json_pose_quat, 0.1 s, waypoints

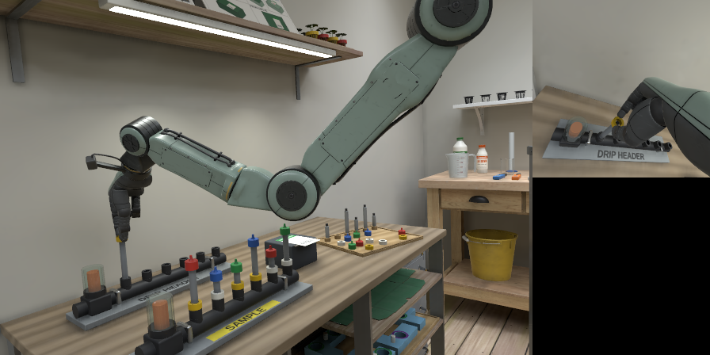R 794 76 181, 8 5 -100, 81 -59 3, 9, tips 18 36 148, 21 75 150, 8 54 76, -13 52 67. Base. Camera 102 762 378, 40 -91 -10, -92 -40 -6
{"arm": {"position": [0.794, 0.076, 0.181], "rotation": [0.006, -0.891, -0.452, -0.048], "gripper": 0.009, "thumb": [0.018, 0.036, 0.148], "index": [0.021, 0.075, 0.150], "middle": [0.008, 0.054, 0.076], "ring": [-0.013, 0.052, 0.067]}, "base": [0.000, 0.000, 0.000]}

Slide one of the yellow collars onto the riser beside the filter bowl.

{"arm": {"position": [0.794, 0.077, 0.136], "gripper": 0.000, "thumb": [0.019, 0.044, 0.146], "index": [0.022, 0.067, 0.148], "ring": [-0.013, 0.051, 0.067]}}
